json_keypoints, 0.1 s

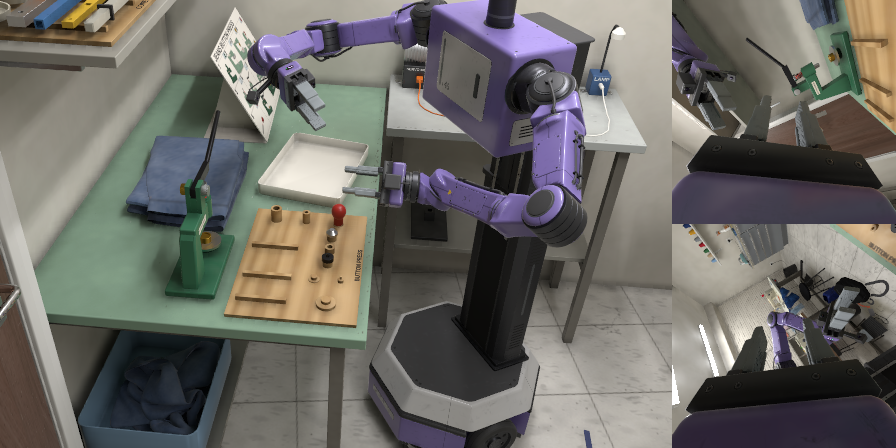R 492 5 345, -20 93 -31, -20 -35 -92, 52. L 435 57 198, 86 -50 3, 35 55 -76, 36. Base. Camera 1031 1259 1027, -35 -74 -58, -91 41 3
{"right": {"points": [515.0, -107.0, 381.9, 498.6, 17.1, 377.6, 484.5, -7.8, 311.9]}, "left": {"points": [331.3, 117.2, 194.5, 444.7, 72.4, 176.8, 425.2, 41.3, 219.1]}, "base": [0.0, 0.0, 0.000]}

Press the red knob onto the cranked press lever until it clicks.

{"right": {"points": [504.9, -108.2, 374.2, 487.6, 14.8, 358.3, 483.4, -15.0, 293.3]}, "left": {"points": [331.2, 117.2, 194.6, 444.6, 72.4, 176.8, 425.1, 41.3, 219.2]}}
